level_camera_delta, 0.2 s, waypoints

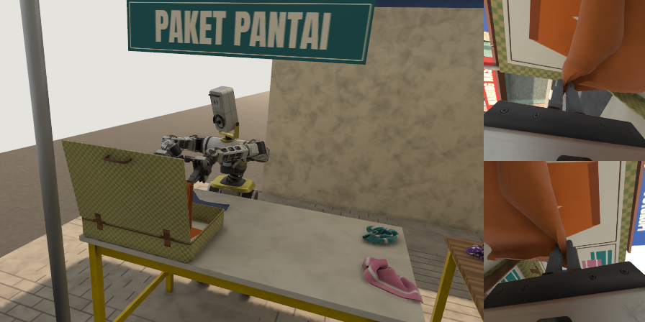R -367 494 1396, -31 29 -90, -10 -96 -28, 9. L -184 494 1333, -31 29 -90, 10 96 28, 7. Base. Camera 808, 2 28 96, 100 -6 0

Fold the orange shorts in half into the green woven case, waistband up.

R495521485498500501496 L495521484498500501499 B500500500
